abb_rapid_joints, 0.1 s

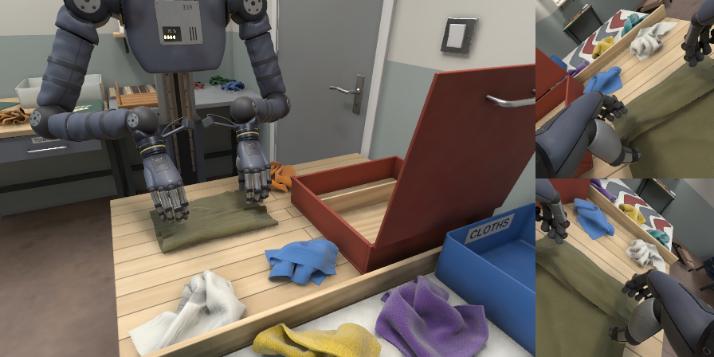R joints 11 30 -42 114 7 -70 46, 454 -113 867, -1 8 -100, 100 10 0, 60, tips 15 9 124, 21 84 125, 4 85 125, -13 85 122, -27 87 109. L joints 8 17 -39 111 -2 -75 42, 452 67 867, -1 -8 -100, -100 6 0, 64, tips 15 -8 125, 21 -87 126, 4 -87 125, -13 -87 122, -27 -87 109. Torso joints 809. Base. Camera 1165 -195 1304, -81 37 -46, 41 91 1
T_ROB_R: MoveAbsJ [10.9,29.6,-42.1,113.6,7.4,-70.1,46.0], vmax, fine, tool0;
T_ROB_R: g_MoveTo 60.4;
T_ROB_R: Set_thumb [15.1,9.1,124.4];
T_ROB_R: Set_index [20.8,84.3,125.2];
T_ROB_R: Set_middle [4.0,84.8,125.2];
T_ROB_R: Set_ring [-12.6,84.7,121.9];
T_ROB_R: Set_little [-27.5,86.5,109.4];
T_ROB_L: MoveAbsJ [7.8,17.3,-39.4,111.4,-1.7,-74.7,42.5], vmax, fine, tool0;
T_ROB_L: g_MoveTo 63.6;
T_ROB_L: Set_thumb [15.3,-8.0,124.8];
T_ROB_L: Set_index [21.0,-86.7,125.6];
T_ROB_L: Set_middle [4.1,-86.5,125.3];
T_ROB_L: Set_ring [-12.6,-87.1,121.5];
T_ROB_L: Set_little [-27.2,-86.5,109.3];
Set_torso [809.3];
Set_base [0.0,0.0,0.0];

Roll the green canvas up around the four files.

T_ROB_R: MoveAbsJ [8.0,32.4,-43.0,118.1,4.8,-71.7,48.4], vmax, fine, tool0;
T_ROB_R: g_MoveTo 60.1;
T_ROB_R: Set_thumb [15.2,9.3,124.4];
T_ROB_R: Set_index [20.8,84.2,124.9];
T_ROB_R: Set_middle [4.0,84.4,125.0];
T_ROB_R: Set_ring [-12.5,84.9,121.9];
T_ROB_R: Set_little [-27.9,86.0,109.4];
T_ROB_L: MoveAbsJ [4.5,17.9,-40.7,115.5,-5.8,-77.5,44.1], vmax, fine, tool0;
T_ROB_L: g_MoveTo 67.8;
T_ROB_L: Set_thumb [15.4,-5.4,124.8];
T_ROB_L: Set_index [21.0,-88.4,125.5];
T_ROB_L: Set_middle [4.1,-88.2,125.1];
T_ROB_L: Set_ring [-12.6,-89.2,121.4];
T_ROB_L: Set_little [-27.0,-87.2,109.2];
Set_torso [808.4];
Set_base [0.1,0.0,0.0];
